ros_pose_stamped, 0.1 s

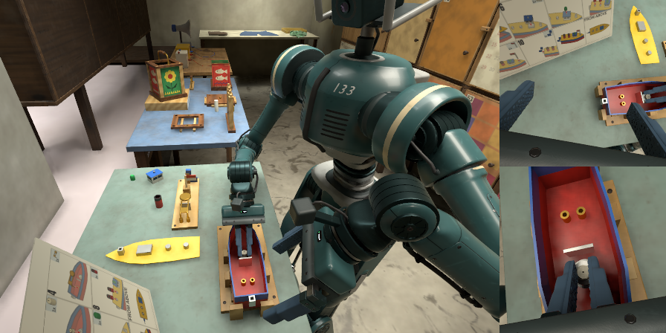R 352 62 853, 18 54 -82, 95 -30 1, 14. L 400 295 1071, 51 -35 -78, -57 -82 0, 110. Base. Camera 556 514 1441, -36 -76 -54, -91 41 2
right_pose: {position: {x: 0.3520, y: 0.0616, z: 0.8534}, orientation: {x: -0.768, y: -0.567, z: -0.243, w: 0.172}}
right_gripper: {position: 0.0140}
left_pose: {position: {x: 0.4003, y: 0.2949, z: 1.0707}, orientation: {x: 0.901, y: -0.282, z: 0.314, w: 0.097}}
left_gripper: {position: 0.1100}
base: {forward: 0.0000, left: 0.0000, turn_left: 0.000}

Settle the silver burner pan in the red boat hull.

right_pose: {position: {x: 0.3516, y: 0.0609, z: 0.8504}, orientation: {x: -0.769, y: -0.567, z: -0.240, w: 0.171}}
right_gripper: {position: 0.0290}
left_pose: {position: {x: 0.4005, y: 0.2950, z: 1.0707}, orientation: {x: 0.901, y: -0.282, z: 0.314, w: 0.097}}
base: {forward: -0.0002, left: -0.0001, turn_left: 0.000}
